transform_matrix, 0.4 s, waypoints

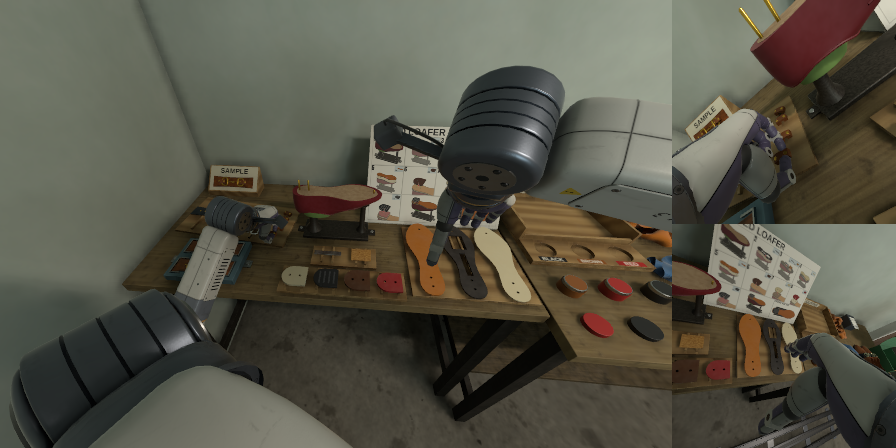R 444 83 262, 0 0 -100, 100 0 0, 96, tips 15 -12 123, 21 106 124, 4 106 125, -13 107 122, -28 104 102. L 414 519 27, 13 6 -99, -87 -48 -14, 2, tips 18 -34 106, 18 -57 108, 6 -44 65, -10 -41 58, -21 -41 52. Base. Head 38 42. Camera 117 52 532, 59 46 -66, 61 -79 0
right matrix: -0.001 1.000 -0.001 0.444 1.000 0.001 0.000 0.083 0.000 -0.001 -1.000 0.262; gripper: 0.096; thumb: 0.015 -0.012 0.123; index: 0.021 0.106 0.124; middle: 0.004 0.106 0.125; ring: -0.013 0.107 0.122; little: -0.028 0.104 0.102
left matrix: 0.482 -0.867 0.127 0.414 -0.876 -0.478 0.063 0.519 0.006 -0.141 -0.990 0.027; gripper: 0.002; thumb: 0.018 -0.034 0.106; index: 0.018 -0.057 0.108; middle: 0.006 -0.044 0.065; ring: -0.010 -0.041 0.058; little: -0.021 -0.041 0.052
base: 0.000 0.000 0.000
head: 0.662 0.725

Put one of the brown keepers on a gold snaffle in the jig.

right matrix: -0.001 1.000 -0.001 0.443 1.000 0.001 0.000 0.083 0.000 -0.001 -1.000 0.263
left matrix: 0.539 -0.834 0.117 0.340 -0.842 -0.535 0.067 0.558 0.007 -0.134 -0.991 0.051; gripper: 0.000; thumb: 0.019 -0.038 0.104; index: 0.020 -0.054 0.106; middle: 0.006 -0.046 0.062; ring: -0.011 -0.043 0.055; little: -0.022 -0.042 0.051
